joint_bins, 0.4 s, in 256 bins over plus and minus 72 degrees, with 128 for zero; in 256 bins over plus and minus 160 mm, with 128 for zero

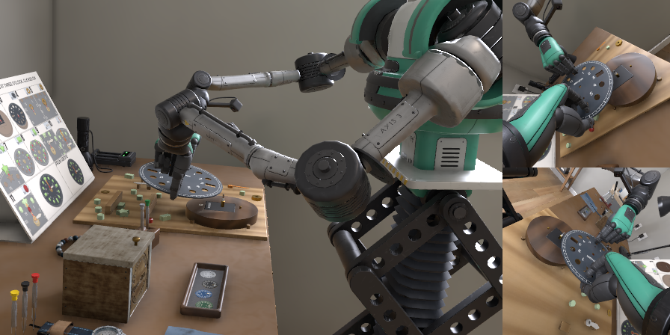R joints 48 58 -56 91 104 -61 -76, 480 -219 860, 13 6 -99, 2 100 6, 0, tips 14 42 122, 18 52 123, 6 45 63, -10 43 56, -22 41 51. L joints 43 16 -46 86 63 -71 -50, 483 -48 862, 12 -6 -99, 0 100 -6, 3, tips 15 -34 124, 17 -59 126, 6 -45 63, -10 -42 56, -22 -42 51. Torso joints 292. Base. Camera 386 1011 1206, -5 -97 -26, -99 3 10

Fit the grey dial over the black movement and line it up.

113 148 127 159 127 145 136 0 128 128 128 128 128 128 128 128 128 128 128 128 128 128 128 111 143 126 160 121 129 142 0 128 128 128 128 128 128 128 128 128 128 128 128 128 128 128 129 128 128 128
